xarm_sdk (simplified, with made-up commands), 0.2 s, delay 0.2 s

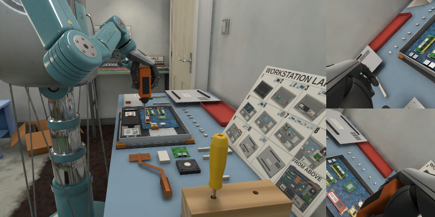R 330 -95 184, 0 1 -100, 98 17 1, 36, tips 15 20 124, 21 71 125, 4 71 125. L 346 246 89, 0 -1 -100, -100 8 0, 28, tips 16 -17 107, 16 -77 107, 6 -44 74. Base. Camera 267 -908 348, 15 94 -30, 99 -16 0
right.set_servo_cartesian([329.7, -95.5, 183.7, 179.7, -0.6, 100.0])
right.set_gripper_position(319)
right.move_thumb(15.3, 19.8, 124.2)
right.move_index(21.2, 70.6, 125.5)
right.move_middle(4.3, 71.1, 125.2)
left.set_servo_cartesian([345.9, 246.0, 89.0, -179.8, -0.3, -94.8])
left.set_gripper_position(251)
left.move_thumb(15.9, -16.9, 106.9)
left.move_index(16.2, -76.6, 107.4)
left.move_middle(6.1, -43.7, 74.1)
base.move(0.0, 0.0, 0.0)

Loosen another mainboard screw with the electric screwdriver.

right.set_servo_cartesian([329.4, -95.2, 169.4, 179.2, -0.5, 100.5])
right.set_gripper_position(186)
right.move_thumb(18.0, 48.9, 116.1)
right.move_index(20.0, 51.4, 120.3)
right.move_middle(4.1, 60.7, 122.1)
left.set_servo_cartesian([345.8, 246.0, 89.0, -179.8, -0.3, -94.8])
left.set_gripper_position(250)
left.move_thumb(15.8, -16.9, 107.1)
left.move_index(16.2, -76.4, 107.9)
left.move_middle(6.1, -43.7, 74.2)
base.move(0.1, 0.3, 0.0)
